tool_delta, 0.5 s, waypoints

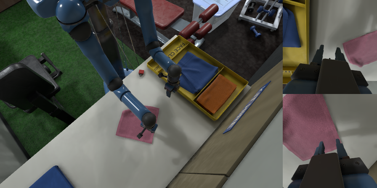R 4 1133 254, 0 100 0, 88 0 -47, 40. L 155 1071 481, 2 99 -16, -71 -10 -70, 41. Base. Camera 1206, -4 91 41, 100 4 0

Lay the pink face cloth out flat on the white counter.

R471509509500500474500 L491573541502490565500
